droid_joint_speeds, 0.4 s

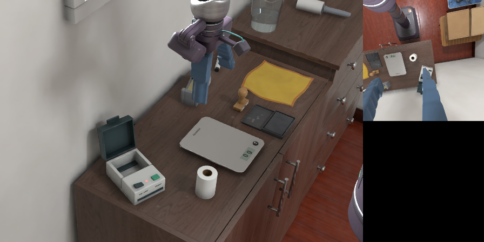R joints -35 11 8 19 -14 23 31, 515 239 401, 0 0 -100, 0 100 0, 116. Torso joints 372. Camera 39 1226 1257, 35 -67 -65, -86 -51 6

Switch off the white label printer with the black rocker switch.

[0.01, 0.05, -0.02, -0.03, 0.03, -0.01, 0.12, 0.38, 0.000]
